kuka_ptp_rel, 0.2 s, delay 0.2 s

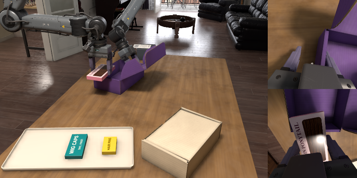R joints -22 9 -21 115 -5 -91 -72, 269 -143 114, 0 0 -100, 98 18 0, 74. L joints 41 31 -129 99 36 -66 90, 299 134 37, 58 0 -82, 1 -100 0, 62. Torso joints 646. Base. Camera 902 -964 552, -44 77 -46, 87 49 -1

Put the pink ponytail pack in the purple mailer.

R: PTP_REL {A1 5.04, A2 -1.20, A3 -7.75, A4 -3.83, A5 2.30, A6 -0.85, A7 8.36}
R: GRIP(71.0)
